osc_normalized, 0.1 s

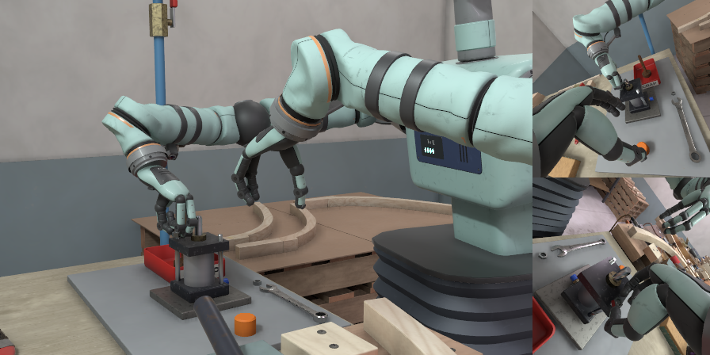R 564 -36 114, -1 1 -100, -44 90 1, 10, tips 14 23 91, 14 55 92, 6 36 62. L 457 131 200, -19 -17 -97, -66 75 0, 60, tips 12 -3 104, 20 -76 105, 5 -75 105. Base. Camera 705 865 346, -30 -94 -15, -95 31 0

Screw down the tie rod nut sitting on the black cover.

[0.001, 0.000, -0.007, 0.006, 0.003, 0.023, 0.74, 0.000, 0.000, 0.000, 0.000, 0.000, 0.000, 0.000, 0.000, 0.000, 0.000, 0.000, 0.000, 0.000, 0.000, 0.000, -0.49, 0.000, 0.000, 0.000, 0.000, 0.000, 0.000, 0.000, 0.000, 0.000, 0.000, 0.000, 0.000]
